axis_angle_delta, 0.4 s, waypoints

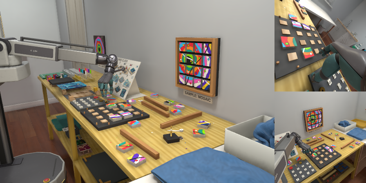R 663 -304 889, -3 -5 -100, -59 -81 6, 72, tips 15 4 122, 24 91 123, 6 91 123, -9 31 78, -18 32 70. Base. Camera 530 -1751 1289, 21 94 -26, 97 -23 -4

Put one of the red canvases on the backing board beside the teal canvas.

position: 2.0 5.7 0.0; rotation: 0.07 -0.02 1.00 26.2; gripper: 7.3; thumb: 0.0 0.0 0.0; index: 0.0 0.0 0.0; middle: 0.0 0.0 0.0; ring: 0.0 0.0 0.0; little: 0.0 0.0 0.0
base: 0.0 0.0 0.0
